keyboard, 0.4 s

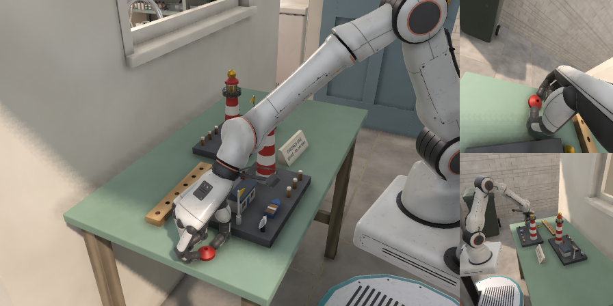R -67 664 654, 0 100 0, -78 0 -63, 17, tips 24 40 155, 24 95 156, 9 61 96, -14 57 86, -30 57 77. Base. Camera 666, -1 51 86, 100 2 0

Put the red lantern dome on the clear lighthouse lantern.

> r2 x15 thumb 1 1 -1 index 1 -2 -1 middle 0 1 -4 ring 1 1 -3 little -1 1 -3
